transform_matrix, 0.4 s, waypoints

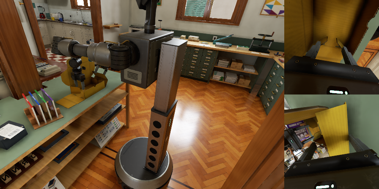R 581 -99 910, -1 68 -73, 2 -73 -68, 106. L 583 127 880, 0 1 -100, -100 1 0, 70. Base. Camera -362 818 1479, 40 -76 -52, -87 -49 5
right matrix: 1.000 0.017 -0.012 0.581 0.021 -0.732 0.681 -0.099 0.002 -0.681 -0.733 0.910; gripper: 0.106
left matrix: -0.012 -1.000 0.000 0.583 -1.000 0.012 0.005 0.127 -0.005 0.000 -1.000 0.880; gripper: 0.070
base: 0.000 0.000 0.000

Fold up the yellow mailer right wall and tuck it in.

right matrix: 1.000 0.014 -0.018 0.581 0.023 -0.720 0.694 -0.063 -0.003 -0.694 -0.720 0.921
left matrix: -0.011 -1.000 0.001 0.583 -1.000 0.011 0.002 0.135 -0.002 -0.001 -1.000 0.866
base: 0.000 0.000 -0.001
